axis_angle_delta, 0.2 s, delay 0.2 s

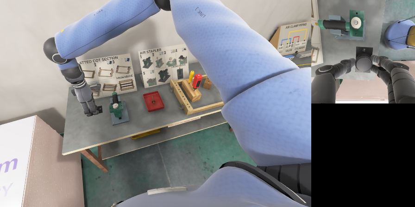R 684 179 228, 1 1 -100, -100 -2 -1, 39, tips 0 -31 176, 15 30 178, -15 30 178. Base. Head -17 51. Camera 131 -23 852, 60 -18 -78, -29 -96 0

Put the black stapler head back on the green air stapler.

position: 2.9 -9.4 0.3; rotation: -0.73 0.68 -0.06 0.5; gripper: 2.3; thumb: 0.0 1.5 -0.4; index: 0.0 -1.2 -0.3; middle: 0.0 -1.2 -0.3
base: 0.0 0.0 0.0
